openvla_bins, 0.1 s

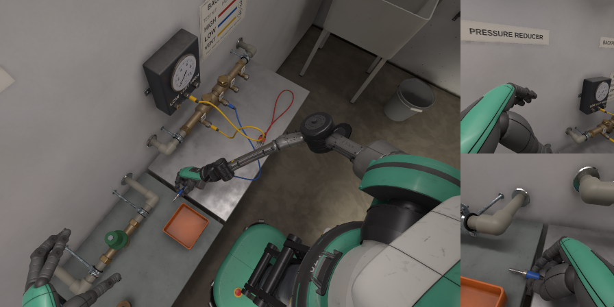R -189 144 992, -40 74 54, -79 -58 20, 2, tips 16 34 125, 16 59 126, 7 43 70, -10 41 62, -22 40 56. L -246 183 450, 18 -40 90, 68 71 18, 96, tips 15 12 123, 21 -106 124, 4 -106 125, -13 -107 122, -28 -104 102. Base. Camera 990, 7 -40 -91

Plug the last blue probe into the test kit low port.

128 127 127 128 128 128 0 128 128 128 128 128 128 128 128 128 128 127 128 128 128 128 128 128 128 128 128 128 255 128 128 128 128 128 128 128 128 128 128 128 128 128 128 128 128 128 128
